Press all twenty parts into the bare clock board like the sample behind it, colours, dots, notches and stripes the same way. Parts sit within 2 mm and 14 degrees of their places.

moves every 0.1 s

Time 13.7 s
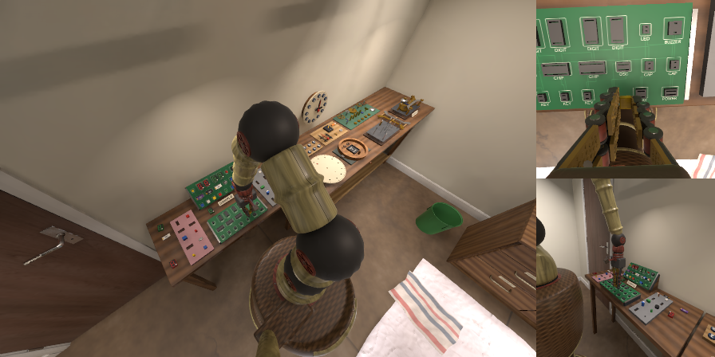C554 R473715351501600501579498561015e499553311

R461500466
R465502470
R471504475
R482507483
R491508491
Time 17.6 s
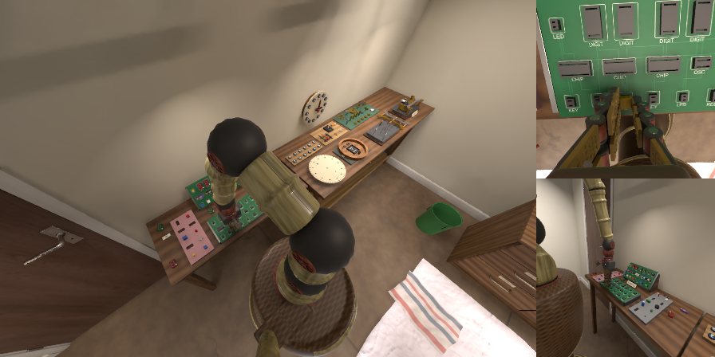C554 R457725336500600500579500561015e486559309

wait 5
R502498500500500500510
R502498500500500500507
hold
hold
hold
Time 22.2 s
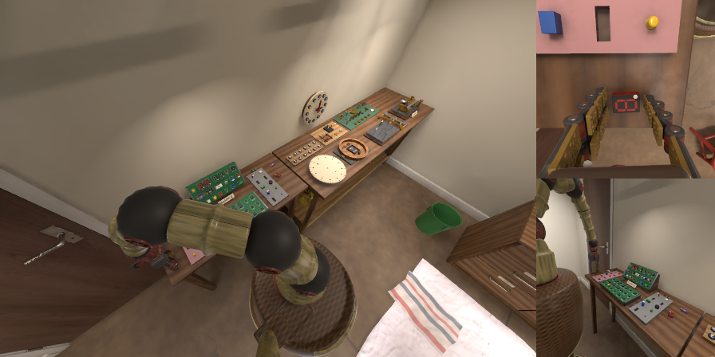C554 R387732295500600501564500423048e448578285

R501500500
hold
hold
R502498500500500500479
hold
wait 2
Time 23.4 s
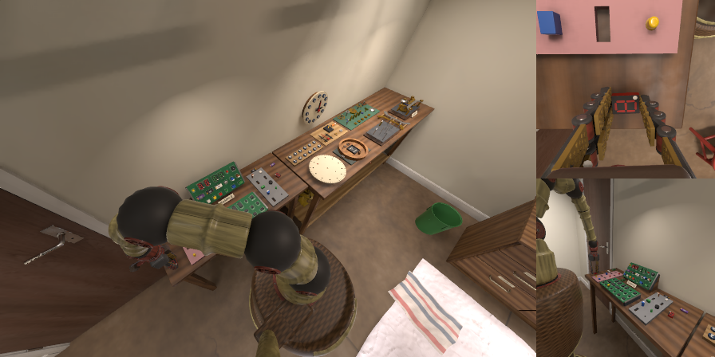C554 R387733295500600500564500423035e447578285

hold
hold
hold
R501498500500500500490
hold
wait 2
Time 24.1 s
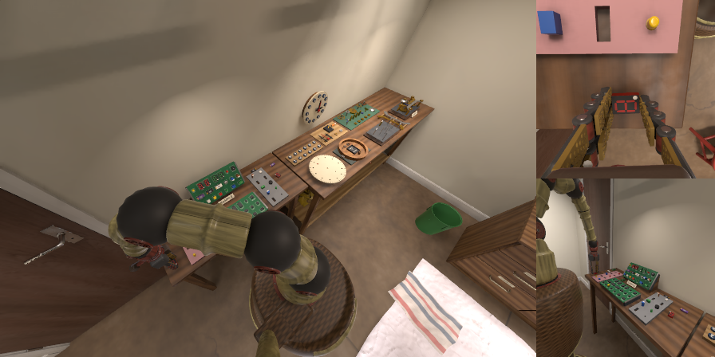C554 R386733295500600500564500423035e447578285

hold
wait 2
R501493500
R502487500
R503479502
R507474506
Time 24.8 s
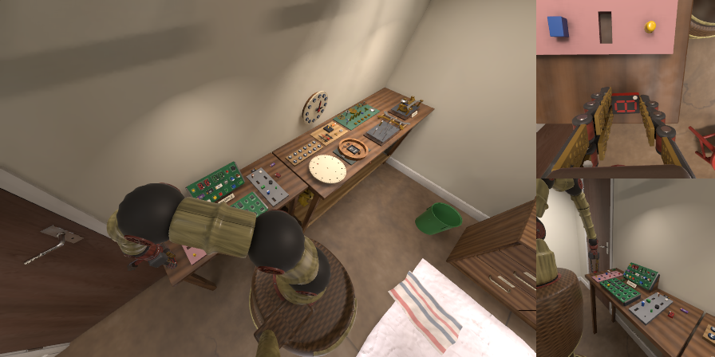C554 R387728295500600501564500423035e450575285

R514472515
R521475524
R529483532500501500500
R534491537
R536496540
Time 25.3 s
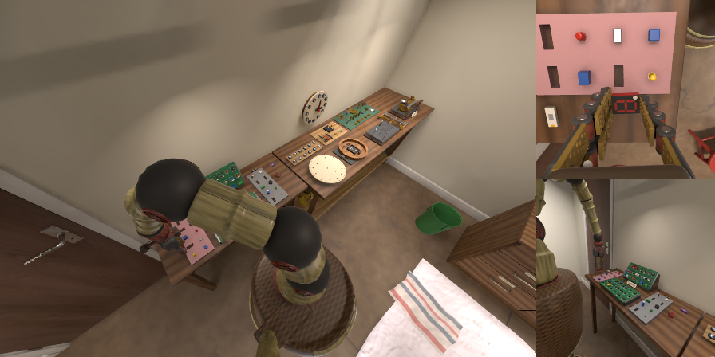C554 R400719311499600500563500423035e460566291

R536498541500501499500
R536498540
R536498540
R536499540501501500500
R536499541
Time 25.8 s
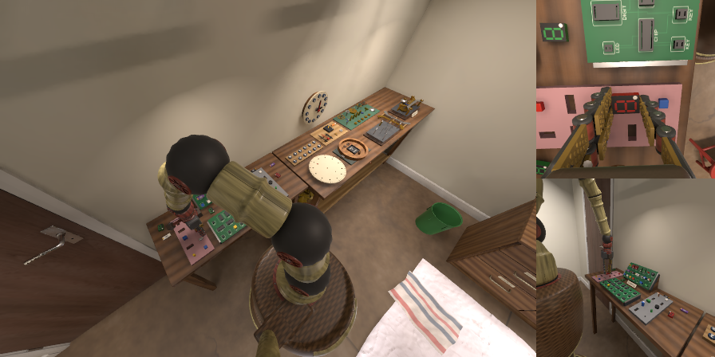C554 R418719331499600499562500421035e469563302

R536499541
R535499540
R532501536
R527502530501501499500
R519506520
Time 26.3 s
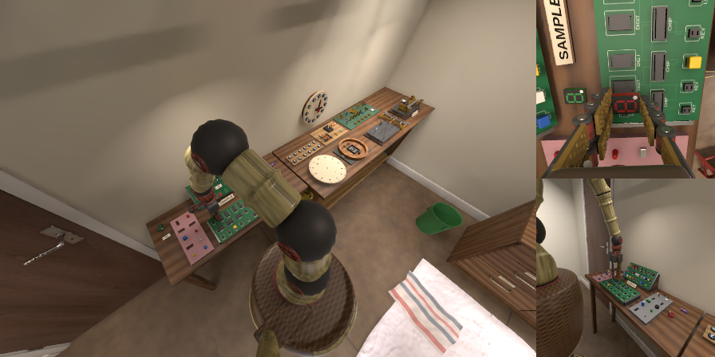C554 R434720349500600499561500421035e477562312

R510507511
R504505503
hold
R501499500
hold
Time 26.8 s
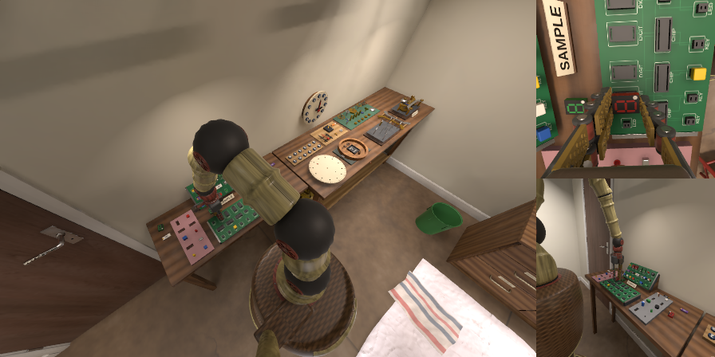C554 R435722351500600500561500421035e477564314

hold
R501500500
R501502500
R501503500
R501503500
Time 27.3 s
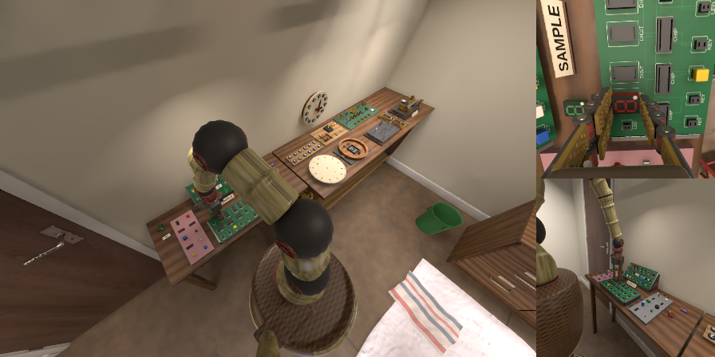C554 R435723351501600500561500421035e476565315

R501504500
R501508500
R501511500
R501514500
R501513500
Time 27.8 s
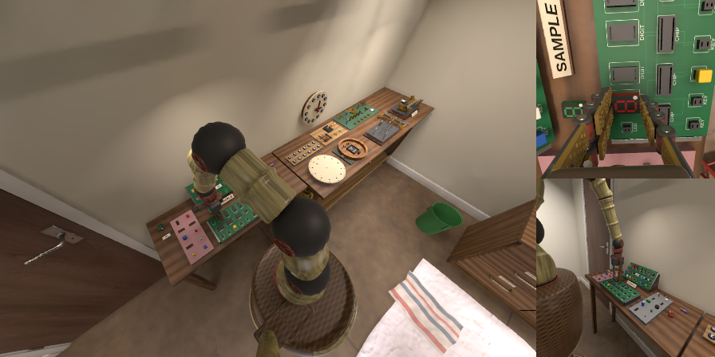C554 R434725352500600500561500421035e474567317

hold
R501507500
R501503500
R501500500
R501499500
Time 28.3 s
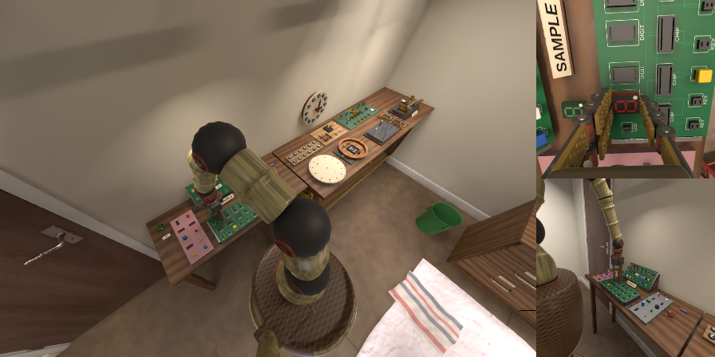C554 R435725351500600500561500421035e475566316

hold
R501498500
hold
hold
R501498500500500501510
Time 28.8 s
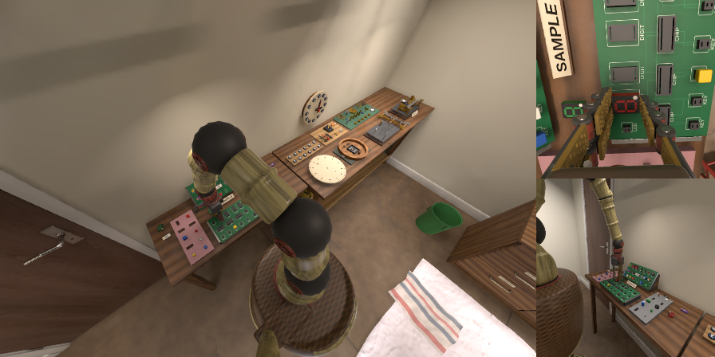C554 R435725351500600500561500421035e476566316

R501498500500500501507
hold
hold
hold
hold
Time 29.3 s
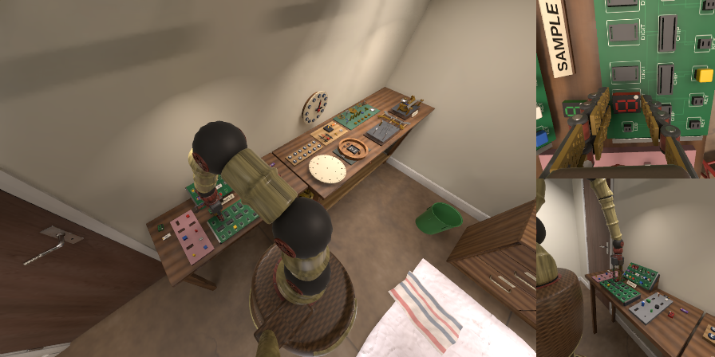C554 R435725351500600500561500421042e476566316

hold
hold
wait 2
R501493500
R503488501
R511486509
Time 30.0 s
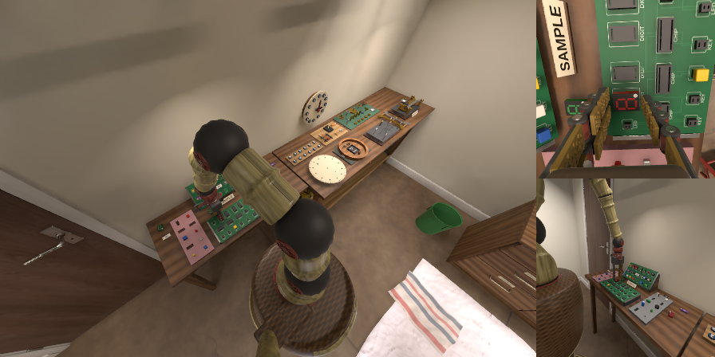C554 R436722351500600500561500421042e477564315

R521488518500499500506
R532492529
R539495536500498500500
R542497539500498499500
R542498539501497499500
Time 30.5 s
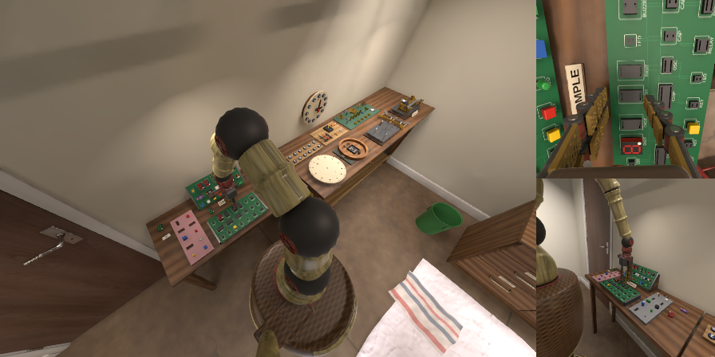C554 R451720366499600499563500422048e487562322

R542499539501497499500
R542498539501497499500
R542498539501497499500
R542499539501497500500
R542499539501497500500
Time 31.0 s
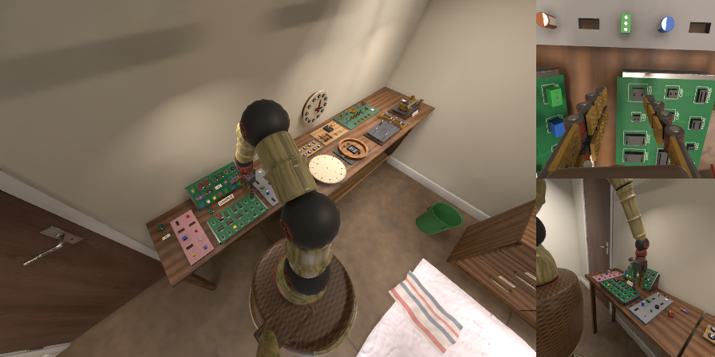C554 R472720386499600500567500426048e498564332

R542499539500497499500
R542499539500497499500
R542498539501497499500
R542498538501497499500
R541498538501497499500
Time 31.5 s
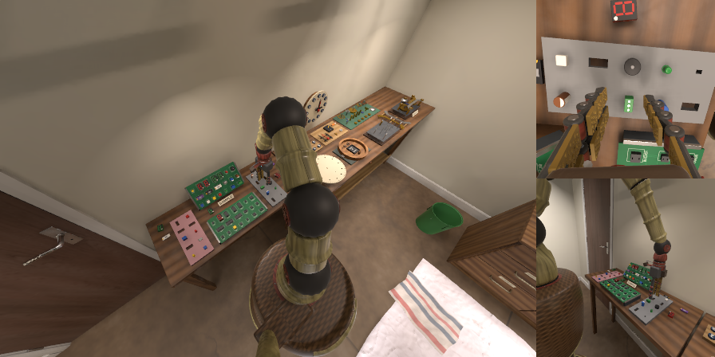C554 R496720408499600499571500430048e510569342

R541500539501498499500
R540502537501498499500
R535506533501498499500
R528511526
R518514516501499499500
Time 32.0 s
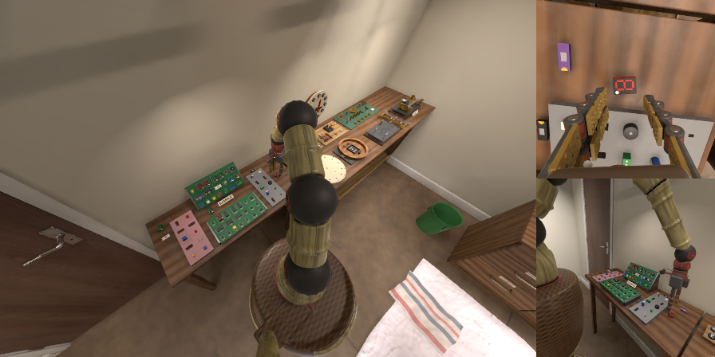C554 R513723424499600499573500432048e519577353

R508514507
R502508501
hold
hold
hold
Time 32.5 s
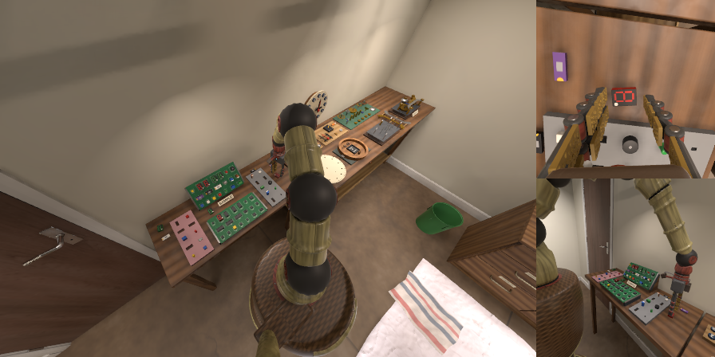C554 R516727426500600500574500432048e520581355

R500499499
R499499499
R499499498
hold
hold
hold
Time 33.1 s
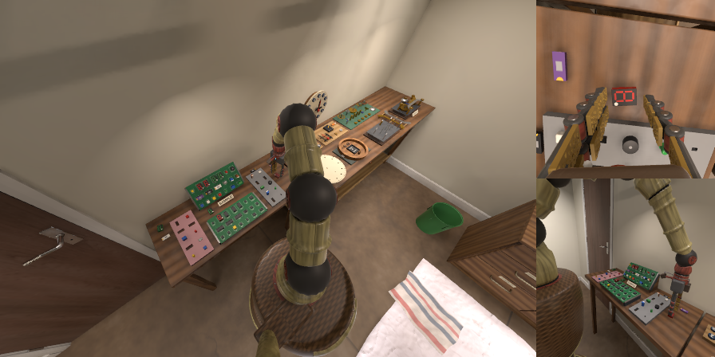C554 R515727426500600500574500432048e520581355

R500501499
R499504500
R499507500
R500508500
R500508499
